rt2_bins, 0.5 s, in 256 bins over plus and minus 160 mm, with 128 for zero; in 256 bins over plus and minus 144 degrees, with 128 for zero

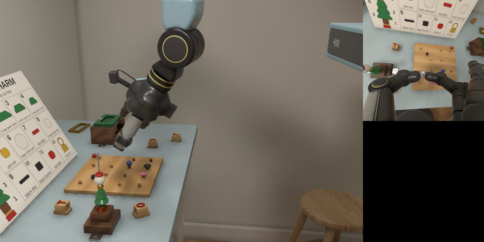R 660 -41 941, 53 -18 -83, -9 -98 16, 8, tips 0 -19 157, 30 111 168, 0 13 160, -30 111 167. Base. Camera 482 778 1261, 4 -95 -31, -100 -4 0

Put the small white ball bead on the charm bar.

0 145 178 167 128 132 136 255 128 129 128 128 124 130 128 127 128 128 124 130 128 128 128
